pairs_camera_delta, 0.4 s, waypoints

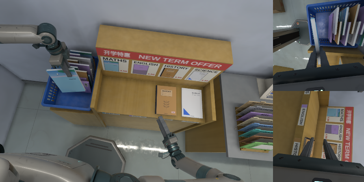R 146 180 1063, -36 -82 44, 10 -51 -86, 40. L -364 -96 919, 3 54 84, -4 -84 55, 12. Base. Camera 1248, 9 -34 -94

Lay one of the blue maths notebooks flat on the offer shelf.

R: position x=-121 y=-11 z=-30 rotation rx=+19.0 ry=-7.3 rz=-4.7 | L: position x=+80 y=+20 z=-7 rotation rx=-21.3 ry=+4.3 rz=-15.5 grip=-11
